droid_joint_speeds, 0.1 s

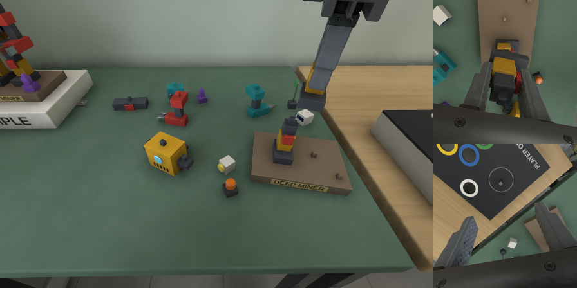R joints 148 52 -118 80 -60 115 -41, 400 -347 261, 0 0 -100, -92 38 0, 69. L joints 141 -9 -119 68 -30 85 -44, 392 -87 176, 0 0 -100, -97 24 0, 30. Torso joints 221. Base. Head 8 45. Camera 120 11 297, 70 10 -70, 14 -99 0

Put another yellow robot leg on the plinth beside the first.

[0.00, -0.02, 0.01, -0.04, 0.01, 0.01, -0.03, 0.37, -0.41, -0.25, 0.14, -0.04, -0.33, -0.24, 0.82, 0.85, -0.002, 0.000, 0.000, 0.00, 0.00, 0.00]
